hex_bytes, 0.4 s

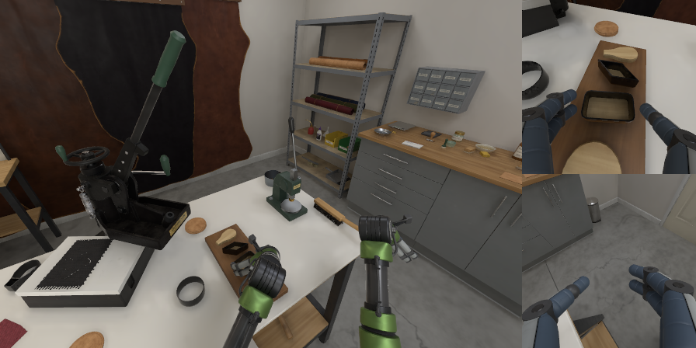R 477 593 506, 74 67 -1, -1 0 -100, 55, tips 0 -36 145, 12 36 147, -12 36 146. L -47 649 504, -50 67 54, 73 0 68, 88, tips 0 52 145, 12 -53 147, -12 -53 147. Base. Camera 1626, 0 52 85, 100 0 0

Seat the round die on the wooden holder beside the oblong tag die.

8008017FF8008008009018008008008008008008008008008E44F58515A57AEA2E23780084880E8007C58028007C5802800800800
